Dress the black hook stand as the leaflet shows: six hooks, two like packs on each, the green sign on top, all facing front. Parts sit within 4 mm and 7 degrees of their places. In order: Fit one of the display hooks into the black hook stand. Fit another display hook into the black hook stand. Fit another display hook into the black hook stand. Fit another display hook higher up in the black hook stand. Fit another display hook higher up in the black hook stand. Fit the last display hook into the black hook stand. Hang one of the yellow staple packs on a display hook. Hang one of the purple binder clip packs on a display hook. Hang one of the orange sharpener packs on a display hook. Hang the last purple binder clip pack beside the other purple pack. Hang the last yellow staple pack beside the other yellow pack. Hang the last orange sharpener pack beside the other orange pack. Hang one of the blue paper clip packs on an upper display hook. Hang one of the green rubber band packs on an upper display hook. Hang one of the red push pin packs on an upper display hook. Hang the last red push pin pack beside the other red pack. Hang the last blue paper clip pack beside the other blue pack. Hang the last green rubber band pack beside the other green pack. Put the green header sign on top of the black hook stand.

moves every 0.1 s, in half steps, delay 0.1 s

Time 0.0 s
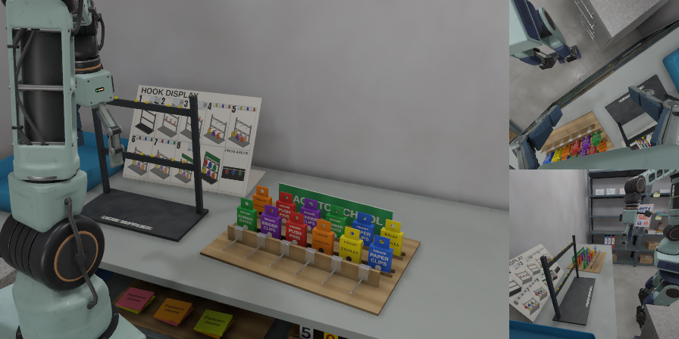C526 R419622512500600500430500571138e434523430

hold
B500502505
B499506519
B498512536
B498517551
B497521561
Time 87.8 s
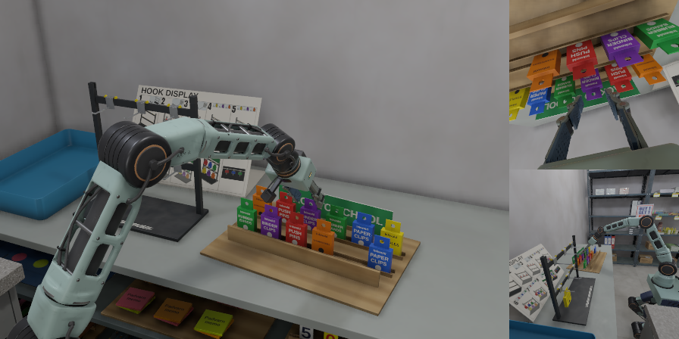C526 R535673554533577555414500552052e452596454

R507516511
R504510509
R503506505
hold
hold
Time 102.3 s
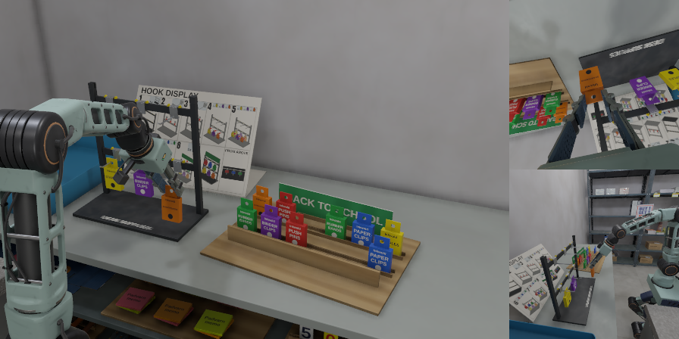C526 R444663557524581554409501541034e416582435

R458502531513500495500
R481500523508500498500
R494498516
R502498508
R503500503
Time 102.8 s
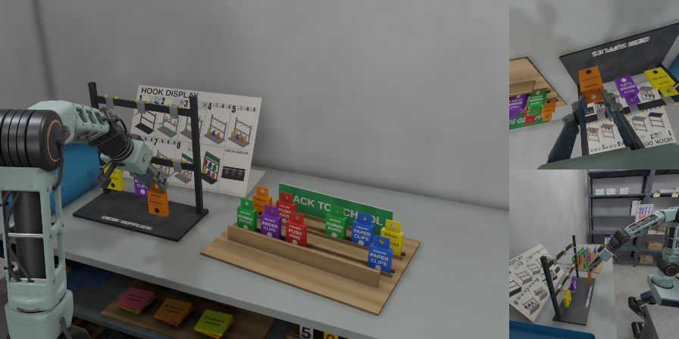C526 R438663562526577559408500540034e416582437

hold
hold
R504496509502500500500
R509492518
R510492524
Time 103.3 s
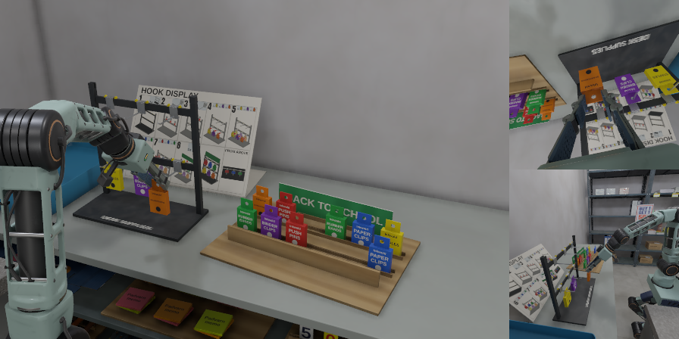C526 R439662564526576559408500540034e417582438

R512494524
R510498522
R509502520
R507504519
R509506518
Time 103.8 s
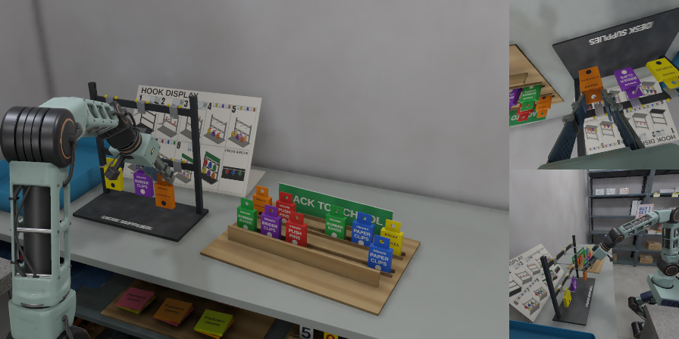C526 R442662570526576559409500540034e419584444

R511504526
R515504533
R515502535
R514502531502500500500
R510502522
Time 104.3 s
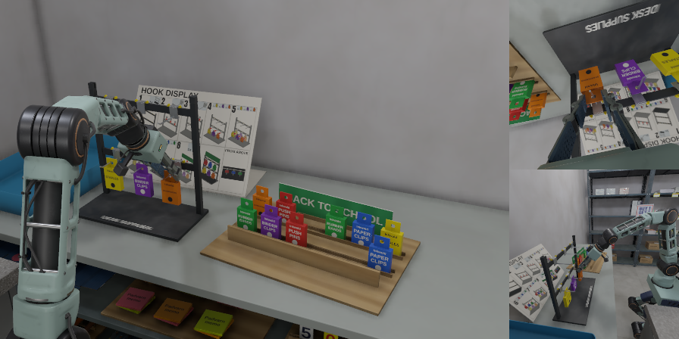C526 R445663578526576559409500540034e422586452

R506504515
hold
hold
hold
hold
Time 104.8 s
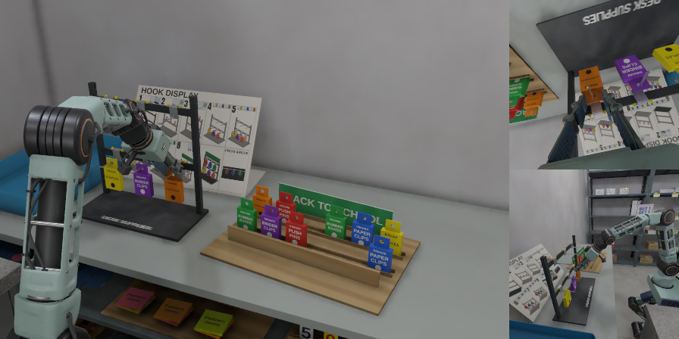C526 R446664580526576560408500540034e423587453

hold
R501498498
hold
R501498498
R500502498
R500502498
hold
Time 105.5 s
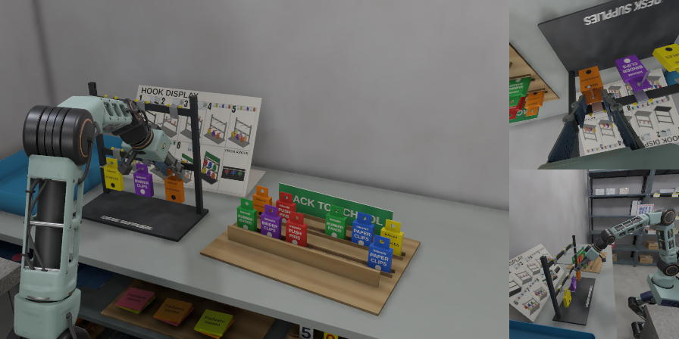C526 R446664580526576560408500540034e423587453

hold
R500500500500498500517
hold
hold
hold
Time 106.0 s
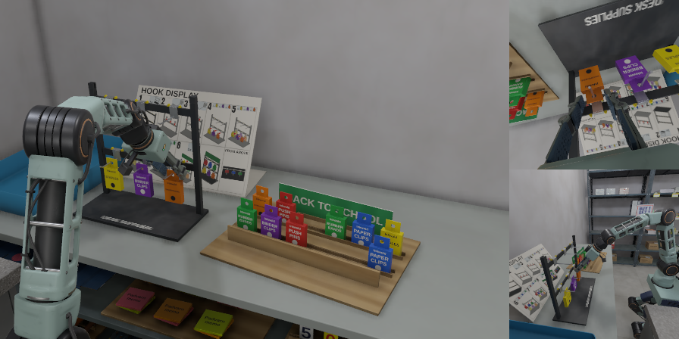C526 R446664580526576560408500540051e423587453

R497496497
R496488491
R497478480
R501468473
R520468466502502500500
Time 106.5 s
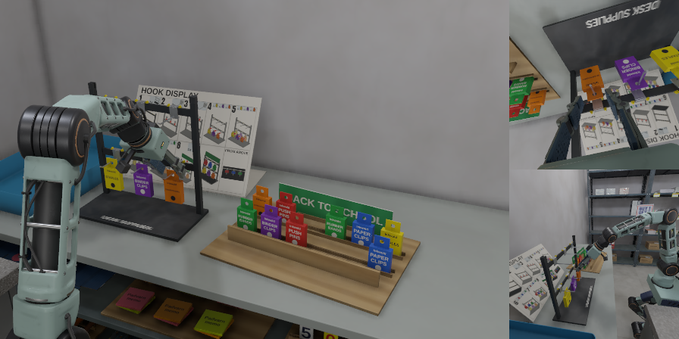C526 R446659576526576560408500540052e422585448

R548476461
R573488456500504500500
R587498453496506501500
R593506451495506503500
R595512451493506504500
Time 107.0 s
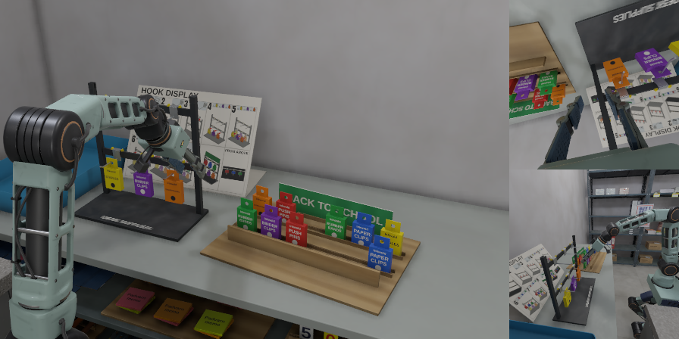C526 R465657564528577558410500543051e422583440

R595514451493508504500
R597516450492508502500
R593518451494508501500
R591520452495508503500
R591522454497506503500
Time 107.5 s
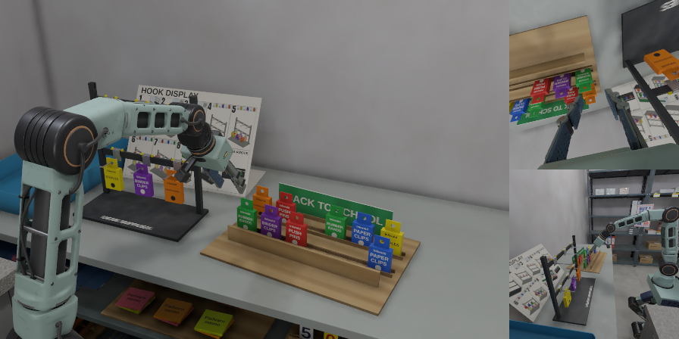C526 R491661550529581551413500549051e428584440

R587522461498504500500
R573524471498504500500
R552526487
R531524498e527508508
R514516505500500498500
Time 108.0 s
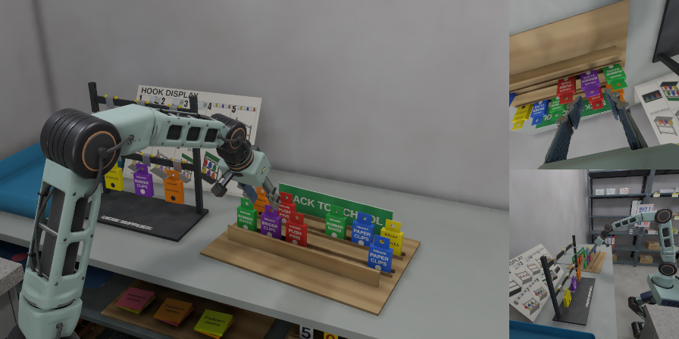C526 R508668544529582550414499551052e436586442

R505508503
R501504504
hold
hold
hold
R501506504
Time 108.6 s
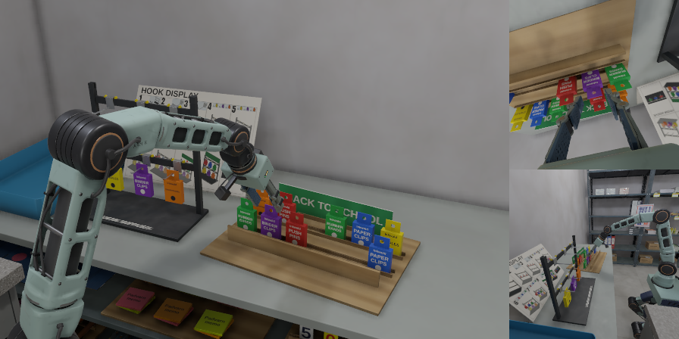C526 R509669545530582549414500551052e437586442

R504510507
R507516513
R510520514
R509520512
R507516511
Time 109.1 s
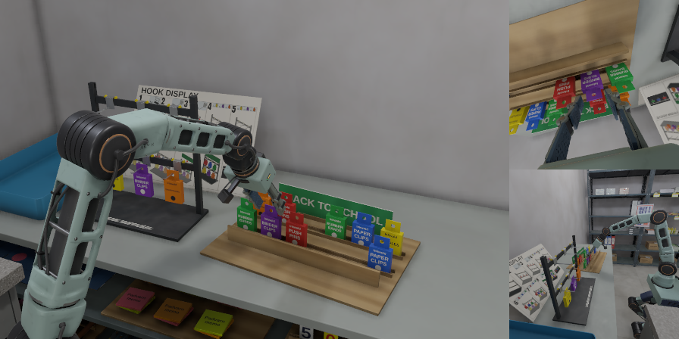C526 R510674548529582549414500551052e440588445

R504510507
R501506504
R500502502
R500502500
hold
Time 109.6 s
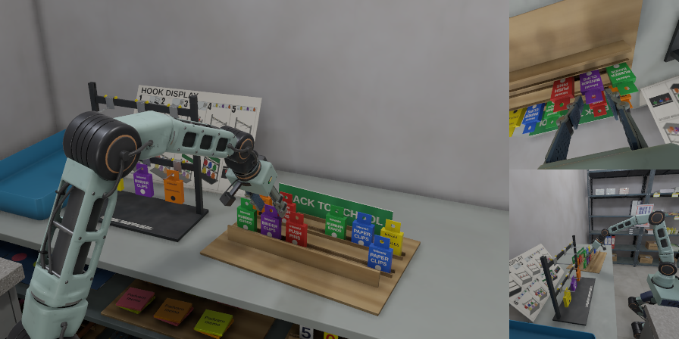C526 R511675549530582549414500551052e441589447

R500500500500500500475
hold
hold
hold
hold
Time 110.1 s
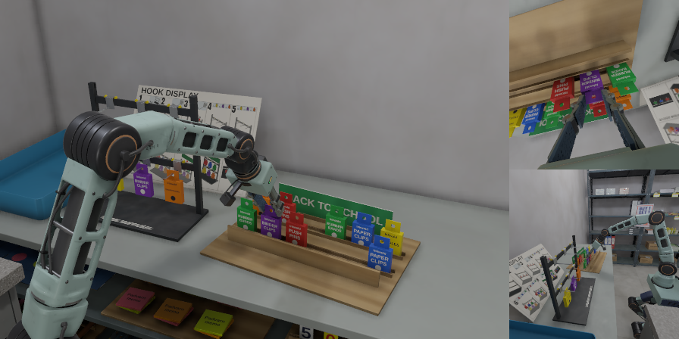C526 R511675549530582549414500551035e441589447

hold
hold
hold
R500490500
R498476499
R491460496494500501500
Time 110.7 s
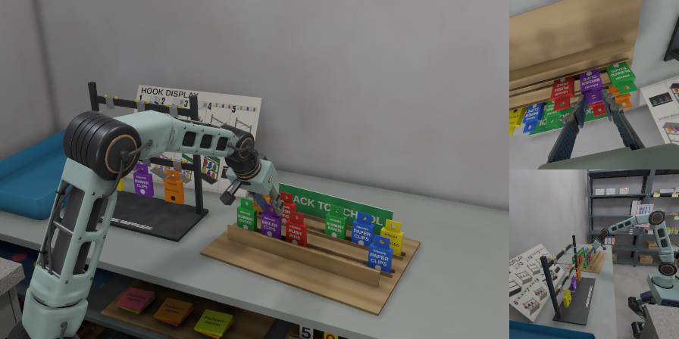C526 R511673549530582549414500551034e440588446

R478448495489500505500
R453446494484500508500
R430452493482498509500
R409464501489496505500
R397474508496496501500
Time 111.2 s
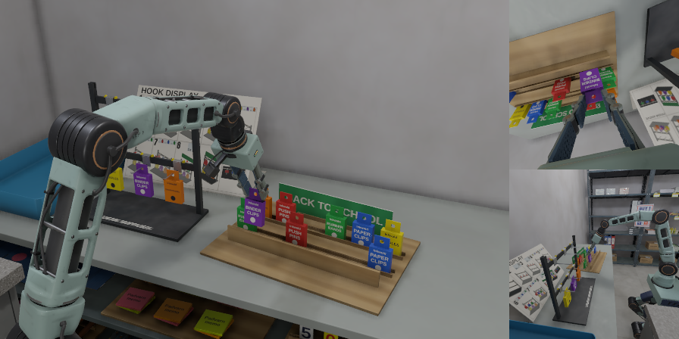C526 R496660548524589540413501550034e434586445

R389484512500496500500
R389492516502494500500
R391500520502494501500
R390504522502494501500
R390506522502494501500
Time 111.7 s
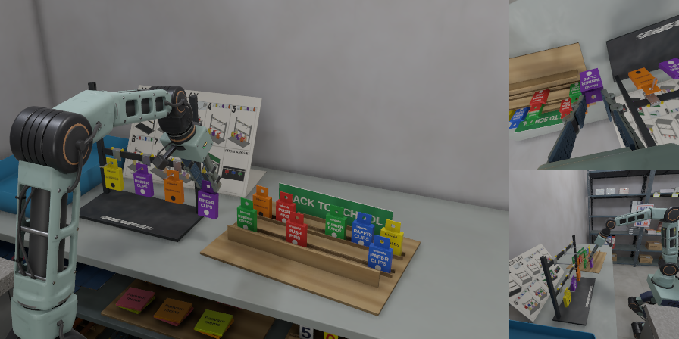C526 R466658552523588542411501546034e423583440

R392508523502494501500
R393510525504494499500
R395512527504496499500
R394512529506496500500
R397512533506494499500
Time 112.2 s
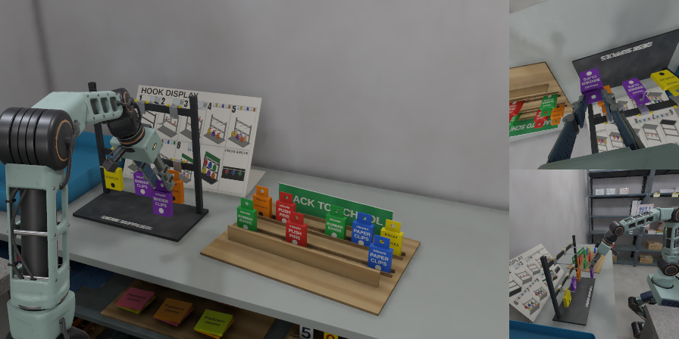C526 R437661559522586547409500542034e418583440

R398512537508494498500
R409512538508498498500
R431508538508498498500
R458504538506498499500
R482502527504500499500
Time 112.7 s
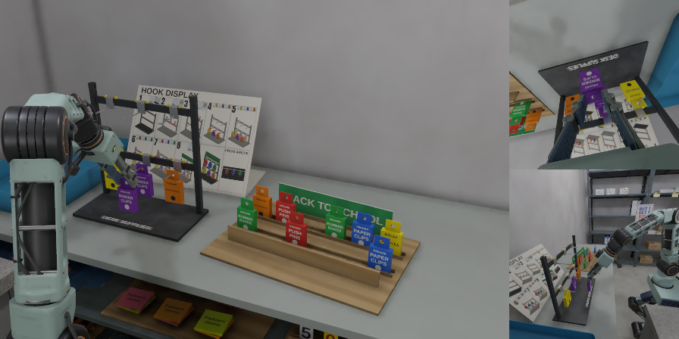C526 R416663570523582552408500540034e416585449

R498500515
R502498508
hold
hold
hold
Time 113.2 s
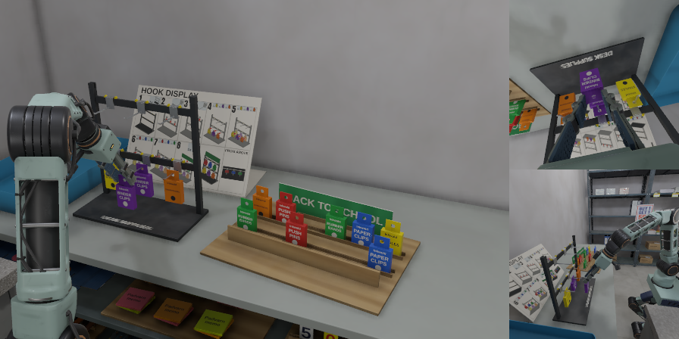C526 R415663572523582553408500540034e416585450

R504496507
R506494515
R510492522
R509490527
R510494524
R509500520
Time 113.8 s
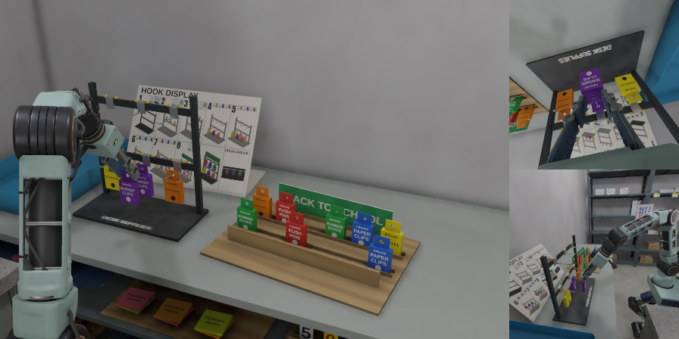C526 R417661577523582553408500540034e418587455

R508502516502500500500
R506504515
R506504517
R509504520
R510506524
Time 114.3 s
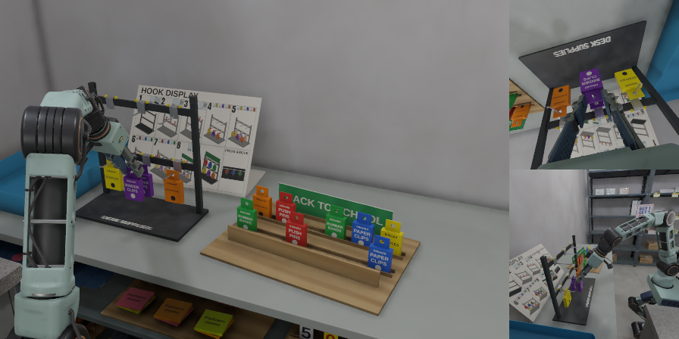C526 R420662582523582553408500540034e419589460

R510504524
R507504519
R505502511502500500500
hold
hold
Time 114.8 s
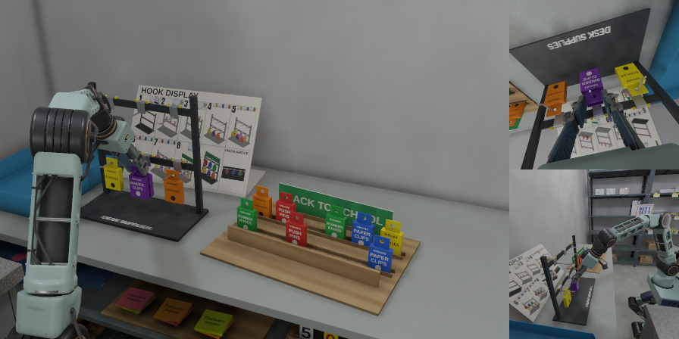C526 R422664587523581553408500540034e419591463

R500500500
hold
R500502500500500500517
hold
hold
hold
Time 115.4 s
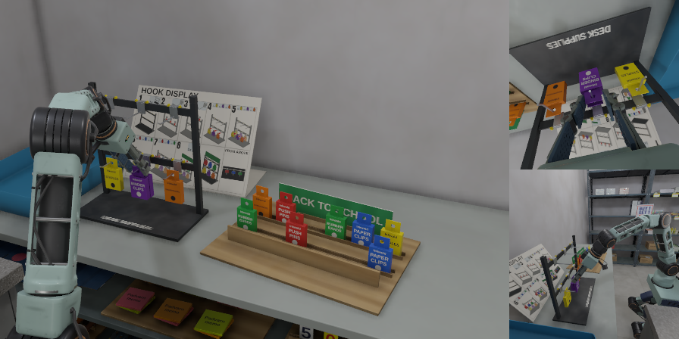C526 R422664587523581554408500540051e419591463

hold
hold
R500498498
R499490494
R497480486
R500470477
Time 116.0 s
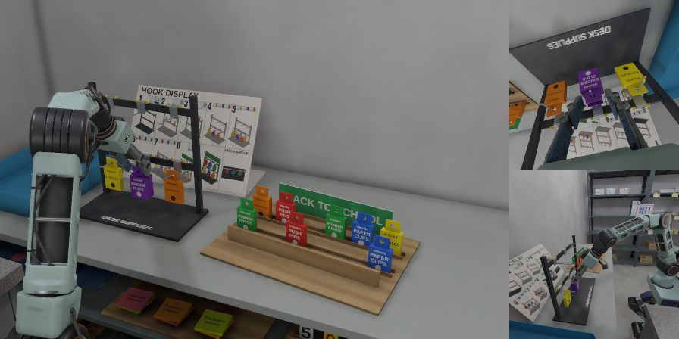C526 R421662586523581553408500540052e419590461

R512462468
R541464460
R569472455
R588480457502498500500
R596486457505498497500
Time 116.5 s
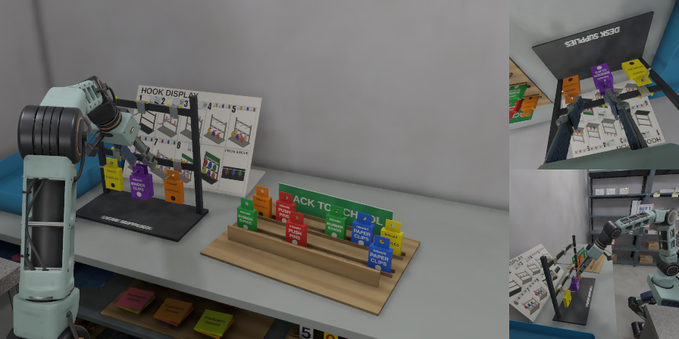C526 R432654576523581554408500540051e420585449

R603494457507498496500
R601498460507496496500
R602502462509494496500
R600506462509494496500
R604506461509496496500
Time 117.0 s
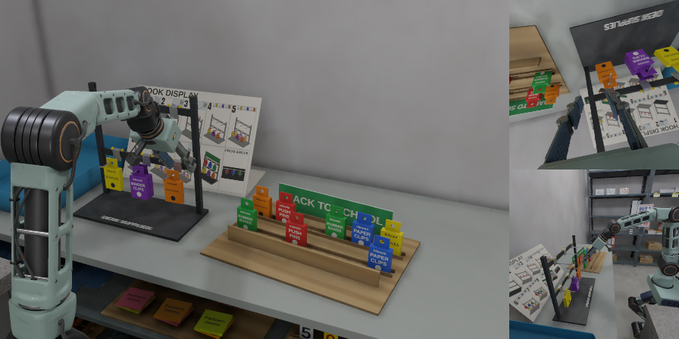C526 R459653565523576561407500536051e421582437

R604508463509496496500
R602508463509496494500
R604510463509498494500
R602510462507498496500
R600510464506500499500e540506496
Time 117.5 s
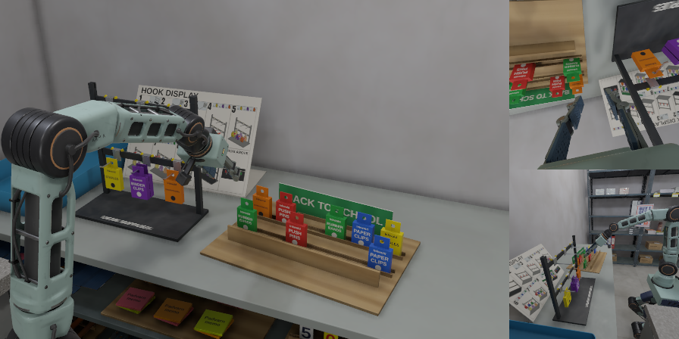C526 R487655554524569568406500533051e426582435

R600510464504504499500
R604512461504506499500
R600512464502506500500
R602512463500508500500
R602512463498510500500
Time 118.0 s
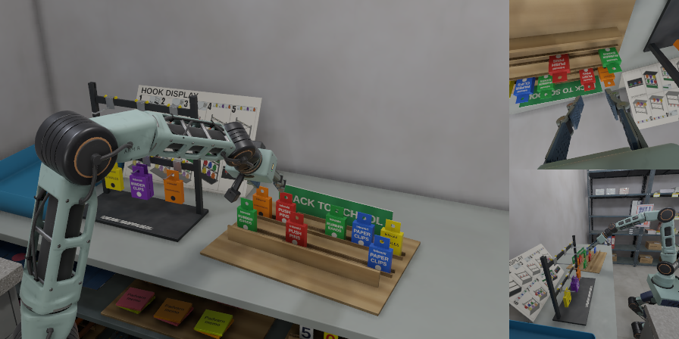C526 R515658544527567569407499537051e439585435

R604512461496512501500
R602512462496512501500
R602512462496512501500
R604512461496512501500
R602514463498510500500
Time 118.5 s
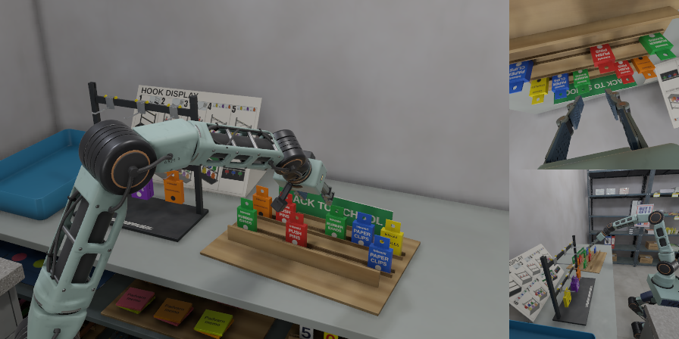C526 R543662534532570564411499546051e453592438

R603514465498508500500
R601516466500508498500
R597516469
R592518472
R573518485
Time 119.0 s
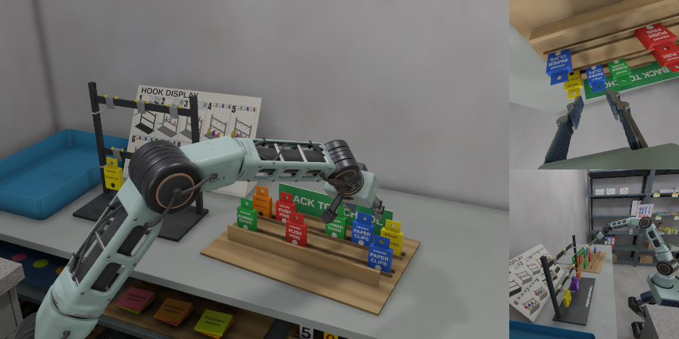C526 R570666525536571561414500551052e471603440

R549518498
R527512501
R513508503
R505504505
R501502504
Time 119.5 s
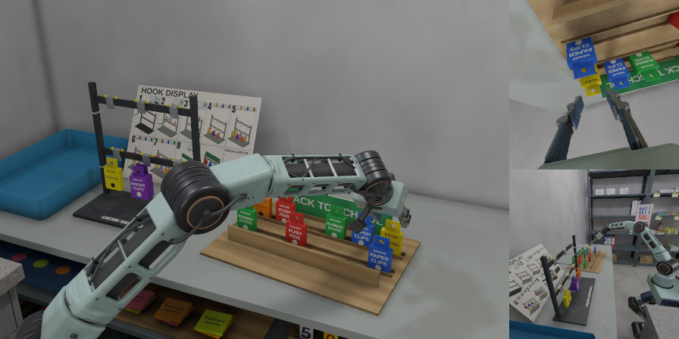C526 R580670524536571561414500551051e477610442

hold
hold
hold
R503510503
R506520509
